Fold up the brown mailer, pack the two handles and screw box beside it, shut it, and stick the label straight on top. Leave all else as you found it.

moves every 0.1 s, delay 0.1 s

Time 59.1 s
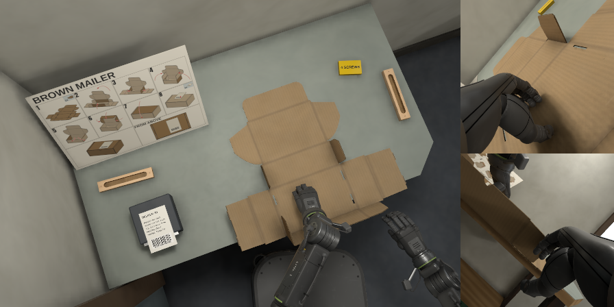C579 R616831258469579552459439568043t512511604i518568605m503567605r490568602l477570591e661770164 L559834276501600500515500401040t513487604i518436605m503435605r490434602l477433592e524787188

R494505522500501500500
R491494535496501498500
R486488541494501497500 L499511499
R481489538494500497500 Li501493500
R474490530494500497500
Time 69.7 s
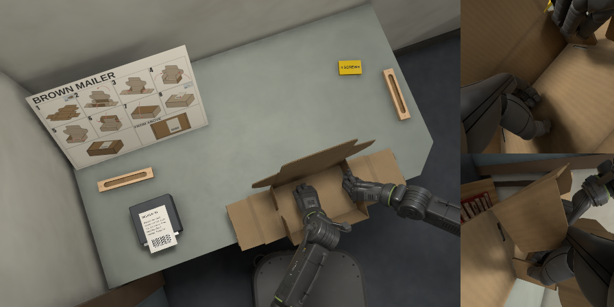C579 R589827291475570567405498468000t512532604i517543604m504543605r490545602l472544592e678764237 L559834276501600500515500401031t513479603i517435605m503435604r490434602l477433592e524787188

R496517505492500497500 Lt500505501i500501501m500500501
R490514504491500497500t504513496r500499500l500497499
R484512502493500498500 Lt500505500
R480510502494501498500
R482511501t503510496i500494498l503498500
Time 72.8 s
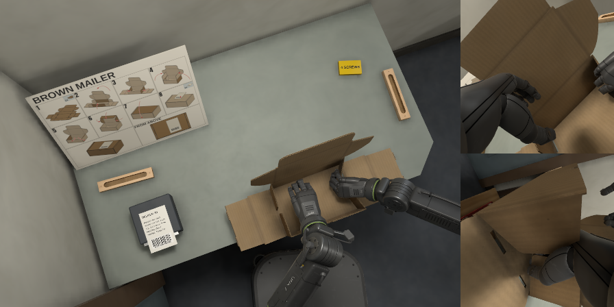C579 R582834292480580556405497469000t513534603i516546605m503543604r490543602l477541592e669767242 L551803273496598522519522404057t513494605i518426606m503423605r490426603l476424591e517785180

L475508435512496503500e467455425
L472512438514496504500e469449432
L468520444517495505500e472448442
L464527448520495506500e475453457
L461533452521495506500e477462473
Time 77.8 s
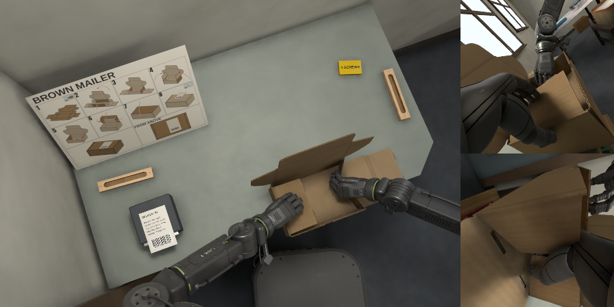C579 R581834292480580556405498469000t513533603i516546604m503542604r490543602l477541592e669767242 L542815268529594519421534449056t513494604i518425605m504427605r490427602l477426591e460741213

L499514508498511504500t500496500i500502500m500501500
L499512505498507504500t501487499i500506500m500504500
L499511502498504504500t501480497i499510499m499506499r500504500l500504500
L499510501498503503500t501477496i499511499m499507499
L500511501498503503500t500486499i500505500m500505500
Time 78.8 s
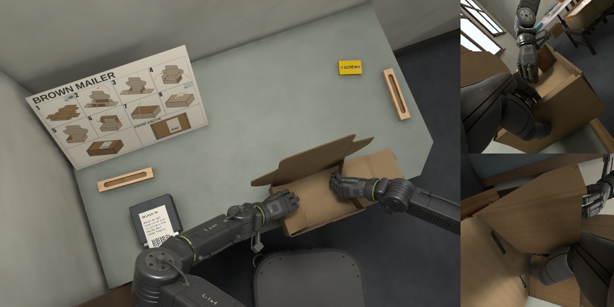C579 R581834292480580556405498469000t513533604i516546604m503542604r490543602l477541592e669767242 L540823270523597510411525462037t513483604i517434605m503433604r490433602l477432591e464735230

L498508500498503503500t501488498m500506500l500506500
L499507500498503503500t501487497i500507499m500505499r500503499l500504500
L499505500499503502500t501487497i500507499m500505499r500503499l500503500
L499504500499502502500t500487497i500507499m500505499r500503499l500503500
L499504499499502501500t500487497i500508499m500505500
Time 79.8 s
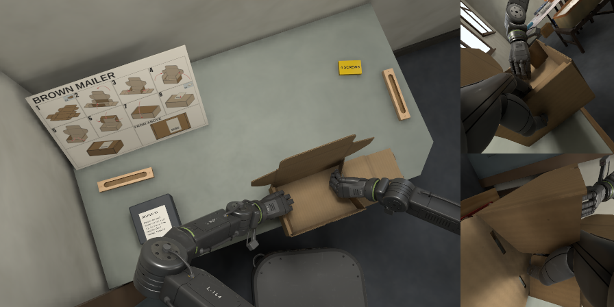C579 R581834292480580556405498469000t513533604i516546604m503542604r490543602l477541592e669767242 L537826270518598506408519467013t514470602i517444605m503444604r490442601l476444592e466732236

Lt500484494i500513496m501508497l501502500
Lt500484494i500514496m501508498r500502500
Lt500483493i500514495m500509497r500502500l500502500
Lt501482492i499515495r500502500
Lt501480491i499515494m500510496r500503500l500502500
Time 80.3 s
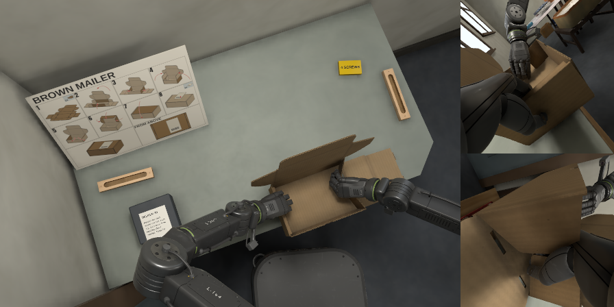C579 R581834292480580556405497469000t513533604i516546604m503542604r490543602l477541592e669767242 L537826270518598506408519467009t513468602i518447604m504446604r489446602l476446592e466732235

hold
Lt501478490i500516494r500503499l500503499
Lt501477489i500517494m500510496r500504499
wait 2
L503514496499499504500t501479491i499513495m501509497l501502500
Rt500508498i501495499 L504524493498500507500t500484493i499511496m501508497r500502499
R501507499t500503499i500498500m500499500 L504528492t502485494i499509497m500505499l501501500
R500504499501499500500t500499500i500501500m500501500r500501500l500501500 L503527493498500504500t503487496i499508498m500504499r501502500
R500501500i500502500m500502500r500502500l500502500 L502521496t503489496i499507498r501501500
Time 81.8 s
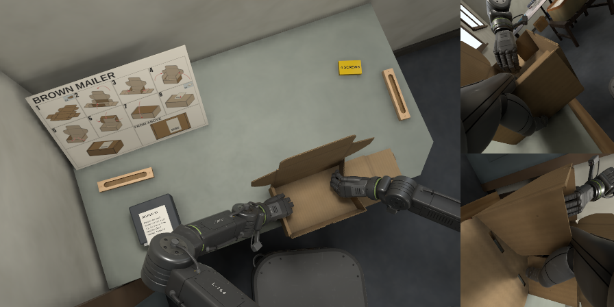C579 R583832291482584551405498469007t514529604i516550604m503547604r490547602l477545592e671765244 L538833268511599505406513467013t512472603i517446605m504446605r490445602l477446592e469736238

R514483498476500492500t500490500m500512501r500509500 Lt502491497
R513483498477500492500t500496500r500507500l500508499
R509488499483500494500i501501500 Lt502491498
Rm500501500l500501500 L499510497
R501498500
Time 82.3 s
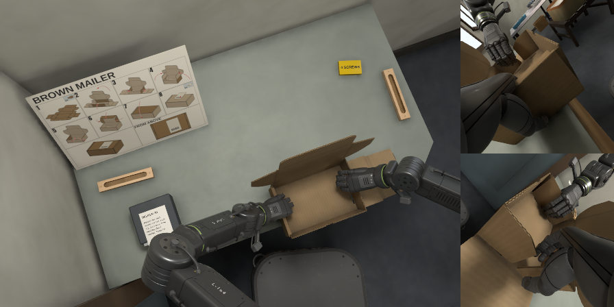C579 R589826290492597522405499470035t513515604i517563605m503563605r490563602l477565591e671758251 L538833268511599505406512467014t512472603i517446605m504446605r490445602l476446592e469736237

R500499500
hold
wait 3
R499500499
R499500498
hold
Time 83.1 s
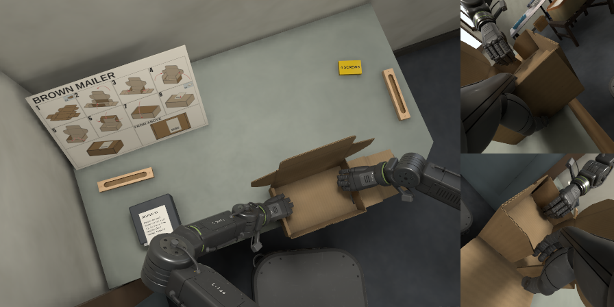C579 R589825290493598519405499470035t513516604i518563605m503563605r490564602l477565592e671758251 L538833268511599506406512467014t512472604i517446605m504446605r490445602l476446592e469736237

hold
hold
L500507497t502487496i500506498m500504499
L500504497t503477490i500512496m500507498r500502499l501501500
L499502496t505470485i500516494m500509497r500504499l501502500
L500500496r500503499
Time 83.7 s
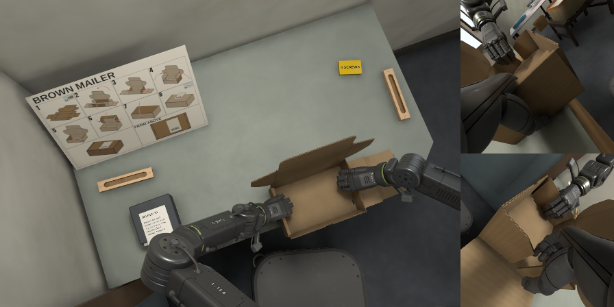C579 R589825289493598519405499470035t513516604i518563605m503563605r490564602l477565592e671758251 L538833268511599505406512467012t512471603i518447605m504446605r490446602l477446592e469735237

L500499496t505470485i499517494m500510496
Lr500504499
Ll500502499
hold
hold
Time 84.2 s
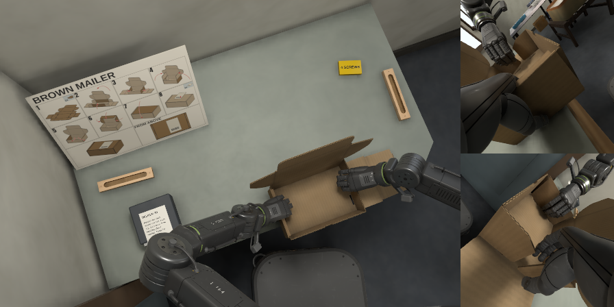C579 R589825289493598519405499469035t513516604i518563605m503563605r490564602l477565592e671758251 L537833267511599505406512467012t513471604i518447605m503447605r490446602l477447592e469735237

hold
hold
hold
L501500498
hold
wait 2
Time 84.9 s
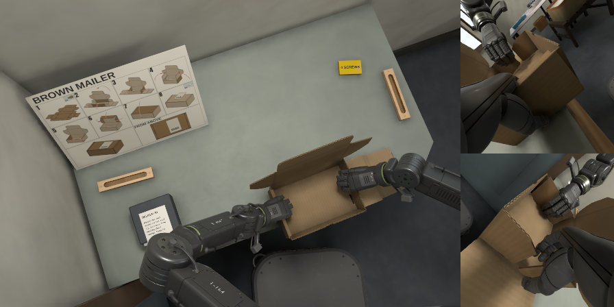C579 R589825289493598519405499470035t513516604i518563605m503563605r490564602l477565592e671758251 L538833267511599504407512467012t513471604i518447605m503447605r490447602l477447591e469735237

R500507499500499500500
R499514499
R498520498500498500500
R497521498
R498520498
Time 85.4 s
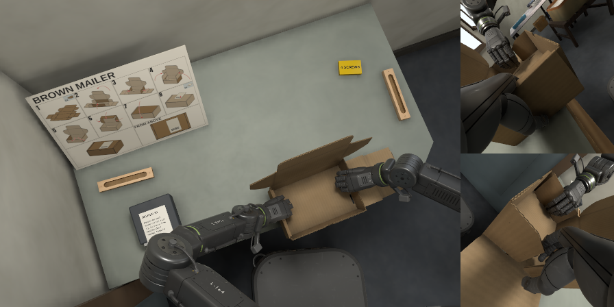C579 R589831289493598519405499468035t513516604i518563605m503563605r490564602l477565592e669760251 L538833267511599504407512467012t513471604i518447605m503447605r490447602l477447591e469735237

R499517498 Lt504470484i498517493
R501511499 L500500499501500497500
L499499498502499494500
R501506499 L499498499502499492500
R501506499i500501501 L498498499503498491500
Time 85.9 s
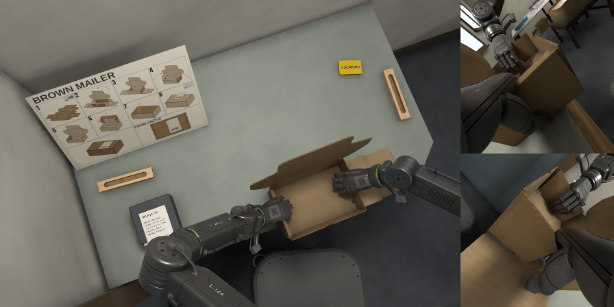C579 R588834289492598519405498468034t512516604i517563605m503563605r490564602l477565592e667762250 L538833267515599506407516466012t512472604i516448605m503447605r490447602l476447591e468737235

L497498499503498490500
Rt500499501 L496498498504498490500t504468483i501515494m501508497
L497499499503499492500
Rt501499501i501501501
hold
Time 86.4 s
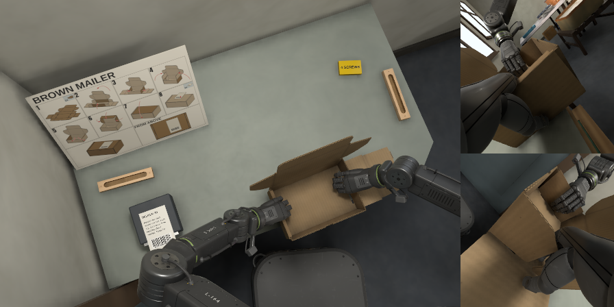C579 R588834289492598519405498468033t512517605i517563605m503563605r490564602l477565592e667762250 L538832267523597509409525467012t512473604i517448605m504448605r490447601l476447591e466740229

Rt502497500 Lm500507496l500501500
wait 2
L501498500499497499500t502482493i500508497m500504498r500501500
Rt501497500 L504498500498497503500t500501500i500501500m500500501r500501500l500501500
L506498500497497505500i500499500m500499500r500499500l500499500
Ri502501500 L507498500497498507500t500501500i500498500m500498500r500498500l500498500
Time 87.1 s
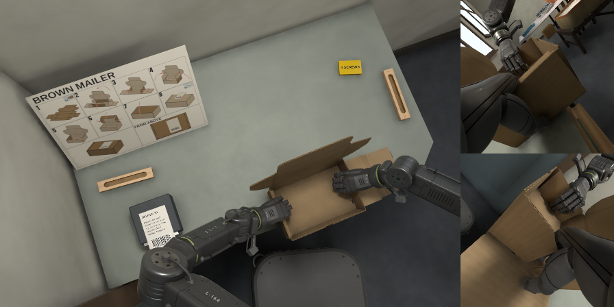C579 R588834289491598519405498468035t512515604i517562605m503563605r490564602l477565592e667762250 L538832267519598507409521465017t512476605i517447605m504447606r490447602l476446591e467739231

L506494500497498507500t500500499i500498499m500498499r500497500l500497500
Rt501499501 L505490500498499507500t501500499i500498500m500498500r500497500l500496500
Rt501499501i501502501 L503487500498500506500t501502499i500494500m500495500r500494500l500495500
L502487500498500506500t502492499i501500500m500501500r500502500l501503500
L499490499t502478495i500510498m500507498r500506500l500505500
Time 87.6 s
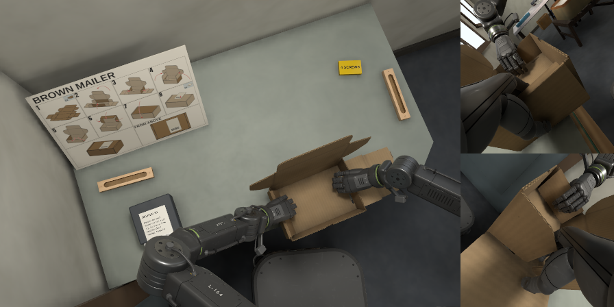C579 R588834289492598519405499468035t513515605i518563605m503563605r490564602l477565592e667762250 L539829266511599504408512463027t512481604i517441605m503441606r490441602l476441591e468734236

L497494499t503467488i500518495m500512496
Rt501499500 L497497498t504465484i499517494m500511495
Ri501503501 L498498499t504468485m500509497r500503500l500502500
L500499499501500497500t504472486i500513495r500505498l500502500
L500498500502500493500i500514495m501509497
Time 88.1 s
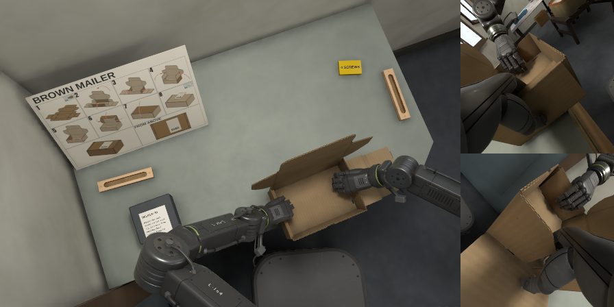C579 R588833289492598519405498468035t513514605i518562605m503563605r490564602l477565592e667762250 L538828266508600503408509463008t512470603i517449604m503449604r489448602l477447591e467731238

Rt500501500i501504501 L500498500503500491500t504473486r501506498
L499497500504500490500r501504499l501501500
L499497499504500490500
L499497499504500490500
Rt499500500i501504501 L499498500505500490500t503474487r500505498
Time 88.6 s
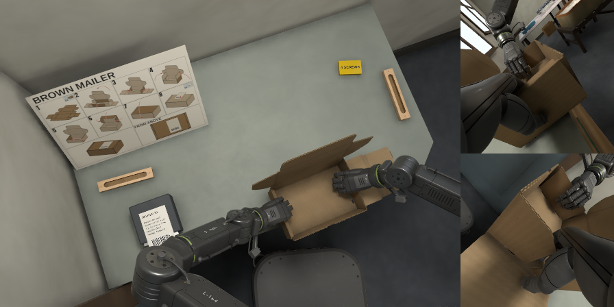C579 R588833289491598519405498468035t513515605i518562605m503563605r490564602l477565592e667762250 L538827266521597508409523464008t512469603i517449604m504449605r490448602l477447592e464735229

L499498500505499490500
Ri501504501 L498497500504499492500
hold
L499497500
hold
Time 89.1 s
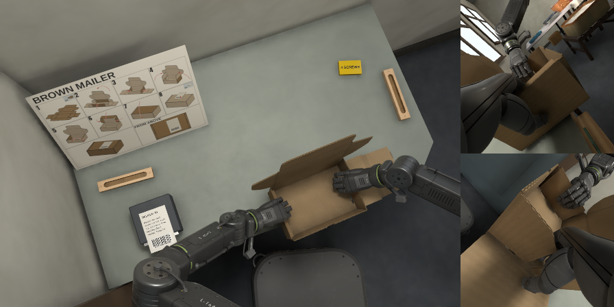C579 R588833289491598519405498468035t512515605i517563605m503563605r490564602l477565592e667762250 L538827266529595511411531466008t512470603i517450604m504450605r489449602l477446592e463738225

Rt500500499
hold
L499499500
L499501500
Rt500500501i501503502 L499503500
L499504500
L500503500t500486495i500506498m500503499r500502499l500501500
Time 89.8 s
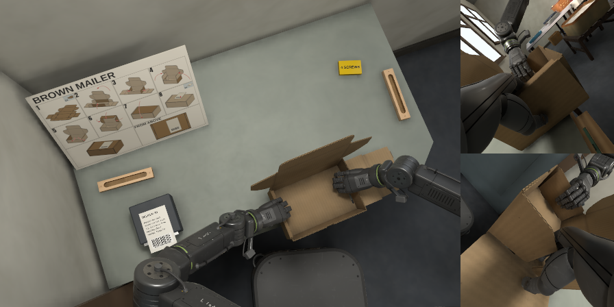C579 R588833289491598519405498468035t512515604i517563606m503563605r490564602l477565592e667762250 L537828266529595511411531466008t512470603i517450604m504450605r489449602l477446592e464739225

Lt500501500i500499500m500500501r500500501l500499500
Ri502504500 L500500500m500499500r500499500
Lt500501500i500499500m500499499r500499500l500498500
Lt500500499i500499500m500498499r500498499l500497500
Lt500501499i500498499m500498499r500498499l500497500
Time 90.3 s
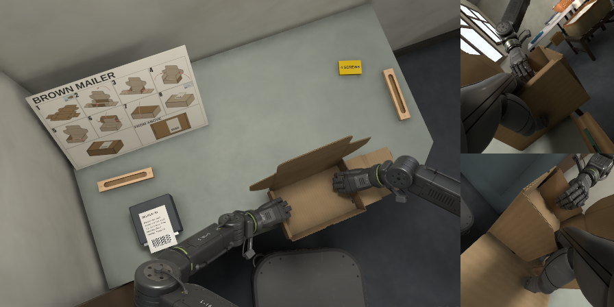C579 R588833289492598519405498468035t513516605i518564606m503563605r490564602l477565592e667762250 L538829266530595512412532465014t512474604i517447605m504447605r489447603l477444592e464740224

Lt500505500i500495500m500496500r500495499l500495500
Lt500507501i501494500m500496500r501495500
Rt500499499 L502498500499500502500t500505501i501494501m500496500r501496500
L505496501497500507500t500502501i501497501m499498500r500499500l499500500
L508494501495500512500i500500501r500501500l500501500
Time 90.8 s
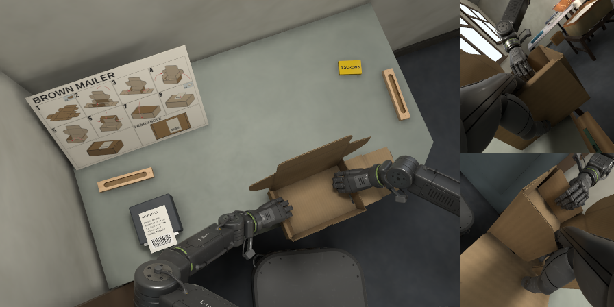C579 R588834289492598519405498468035t513515604i518563605m503563605r490564602l477565592e667762250 L538828266528595511411530465029t512480604i518438605m504439605r490440602l477439592e464740225

L510492501494499515500i500503500m499501500l500501500
Rt500500501 L506493500495499513500t500495500i500506500m500499500r500505500l500505500
L500496498t500499500i500507500m501500500
L496499498498500504500t501492498i500504499m501502499r500505500l500504500
Lt502479493i500509496m500506498r500502499
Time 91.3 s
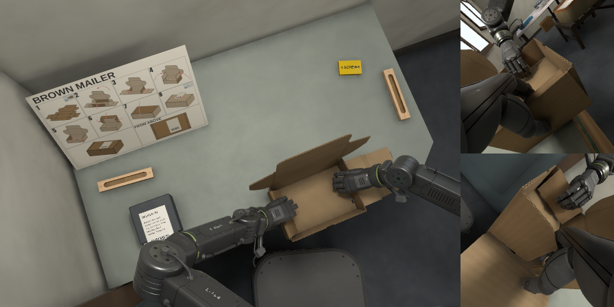C579 R588834289491598519405498468035t512515605i518564605m503563605r490564602l477565592e667762250 L539826266514599506408515463027t512480605i518442606m503439605r489443602l477444592e466733233

Lt504469487i499516494m500509497r500505499
Ri501502500 Lt504470487i499518494m500508498r501506498
Li499518494m500507498r501506498l500501500
Li500518494m500507498r501506498l500502500
L501499500501500498500t503473487m500507498r500506498
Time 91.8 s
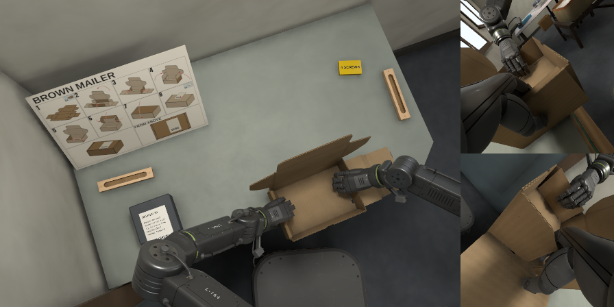C579 R588834289492598519405499468035t512515605i518564605m503563605r490564602l477565592e667762250 L538827265513599505408514463014t513472603i517446605m503445604r490445602l477445592e466732234

Ri501502501 L500499500503500494500
L499498499504500490500
Rt501501499 L499498498505500488500
L499498499505500487500l500502500
L498499499506500487500
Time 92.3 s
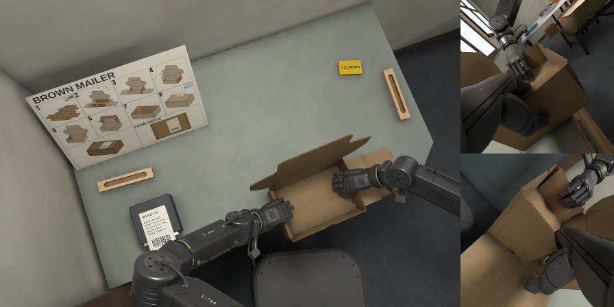C579 R588834289492598519405498468035t513515604i518563605m503563605r490564602l477565592e667762250 L538826265523597509410524464013t513472603i519447605m503446604r489446602l477446592e464736229

L498498499506499487500
Rt499499501 L498498499506499487500l501504499
L498498499505499489500
hold
Ri501503501 L499498500502499496500
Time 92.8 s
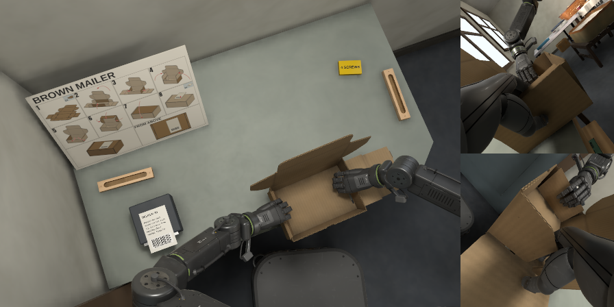C579 R588834289492598519405498468034t513516604i518563605m503563605r490564602l477565592e667762250 L538826265538591515415541466013t513471603i519446605m503445605r489445602l477444592e463742220

hold
Lt502474488m501507497r501507498
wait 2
Rt500498500 L501498500499499501500
L501498500498499504500
Ri501502501 L501497500498499506500
